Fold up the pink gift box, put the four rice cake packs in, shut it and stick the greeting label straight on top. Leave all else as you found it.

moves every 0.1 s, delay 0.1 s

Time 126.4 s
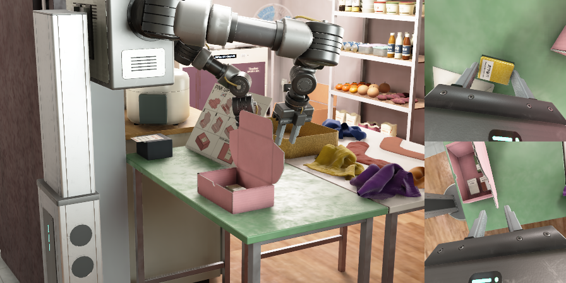C514 R555625728482593531589502545039e566543648 L535666820514599499417511445071e476560819

L481482496499496500500
L467492494499491501500
L450498492498485501500
L436500490498479501500
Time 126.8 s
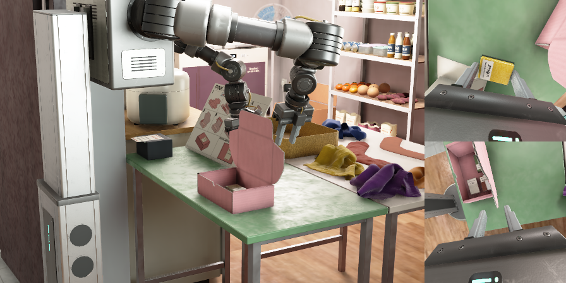C514 R555625728482593531589502545039e565543648 L525656818513599499422510438071e463553834

L430499489497475501500
L429499487497472501500
L437499488497471501500
L448500489497472501500
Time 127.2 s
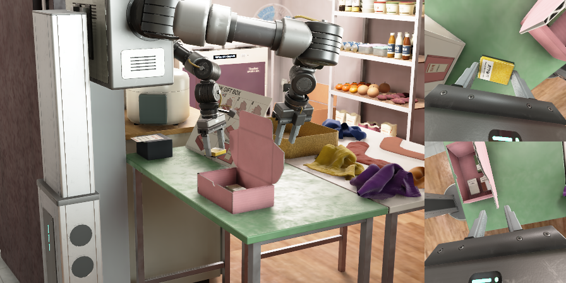C514 R555625728482593531589502545039e566543648 L496656814513599501450507414071e442556844

L466500488497473502500
L486500484498474502500
L506499473498474501500e522508489
L518499457498473501500e540511480
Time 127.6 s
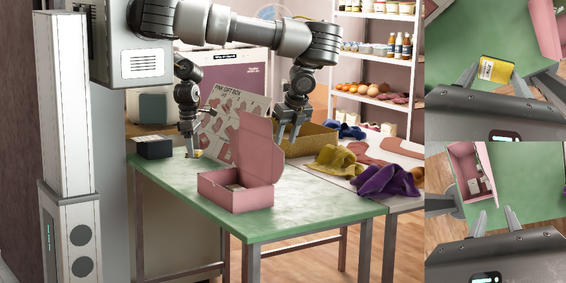C514 R555625728482593531589502545039e566543648 L484656809511599502482504402071e437558845

L527498443498473501500
L533498434499473501500
L534498432499474500500e565510450
L532498435499477500500e563498448
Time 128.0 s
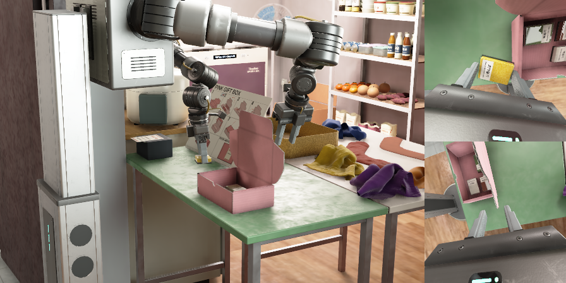C514 R555625728482593531589502545039e566543648 L494656788509600503520501402071e457564833

L526498447499482500500e552492453
L519498462499487500500e535492465
L511508479500492500500e518500477
L505523492e504511486
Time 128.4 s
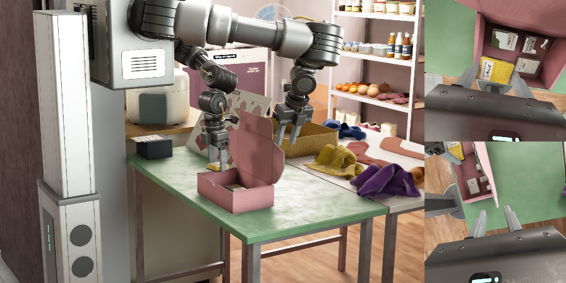C514 R555625728482593531589502545039e566543648 L506655765508600504546500411071e479563814

L500534499e495520492
L500534501e492520494
L499531501e493518494
L499526500e494514495
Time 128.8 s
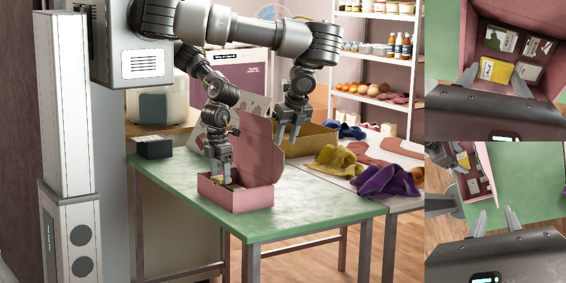C514 R555625728482593531589502545039e566543648 L507667763507600505548501412071e479569809

L499519499
L500513500
L500508500499500500515
hold
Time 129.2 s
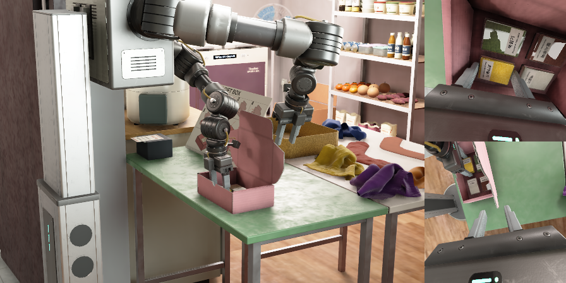C514 R555625728482593531589502545039e565543648 L507676763508600505548501412071e477574806

hold
hold
hold
hold
L500500500
